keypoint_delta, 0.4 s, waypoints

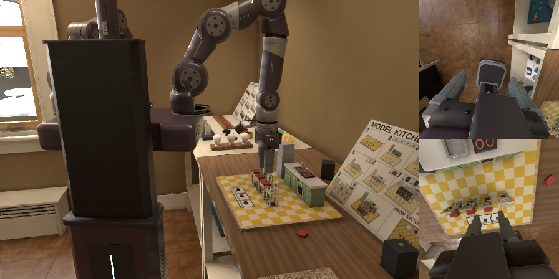R 177 365 921, 0 100 0, 18 0 -98, 40. L -312 330 1330, 0 100 0, 100 0 -8, 94. Base. Camera 493, -1 28 96, 100 2 0

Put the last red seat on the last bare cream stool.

R538511386478499492518500507 L501500499499499501499499501 B500500500
